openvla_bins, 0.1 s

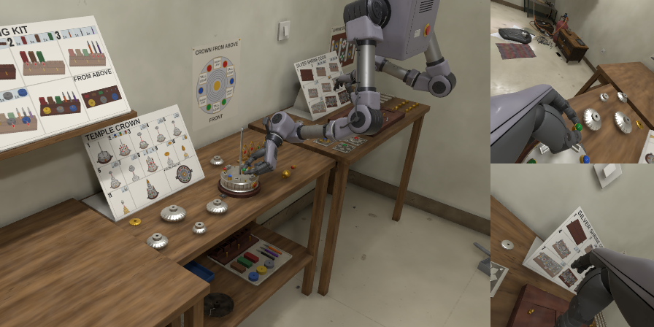R 475 -334 2255, 10 66 75, -51 -61 60, 96, tips 15 -12 123, 26 105 124, 5 106 125, -16 106 122, -40 102 103. L 5 25 1666, -85 52 7, -40 -74 55, 2, tips 14 -33 124, 21 -56 126, 5 -45 63, -12 -43 56, -28 -40 51. Base. Camera 888, 5 -89 -45

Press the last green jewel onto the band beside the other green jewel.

128 128 128 128 128 128 255 128 128 128 128 128 128 128 128 128 128 128 128 128 128 128 129 131 135 115 139 132 0 128 128 128 128 128 128 128 128 128 128 128 128 128 128 128 128 128 128
